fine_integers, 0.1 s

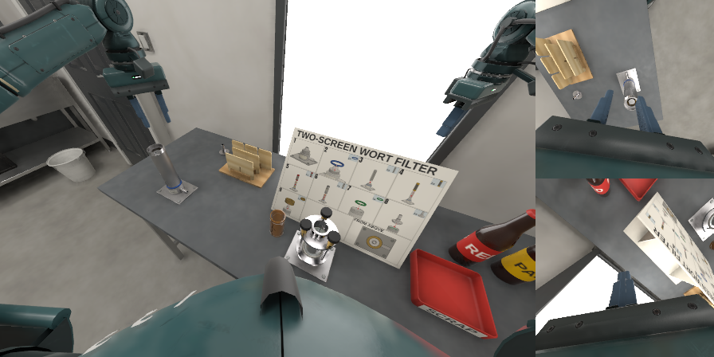R 544 -424 315, 0 0 -100, -50 87 0, 0. L 540 321 328, 0 0 -100, -58 81 0, 40. Base. Head 3 45. Camera 111 5 550, 71 4 -70, 5 -100 0
54394,-42357,31500,-8074,30303,30,0,54031,32057,32808,-9575,29913,53,4036,0,0,0,525,7800

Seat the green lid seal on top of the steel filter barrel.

54314,-42359,31502,-8074,30301,25,56,53975,32038,32860,-9570,29902,42,4036,-1198,-3446,-453,532,7794
